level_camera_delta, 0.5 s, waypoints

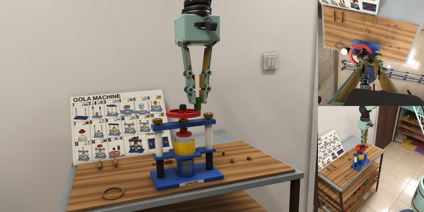R 116 109 747, -2 100 -3, 96 3 28, 25. Base. Camera 1270, -1 18 98, 100 6 0

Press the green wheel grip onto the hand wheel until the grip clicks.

R500492500502500499510 B500500500
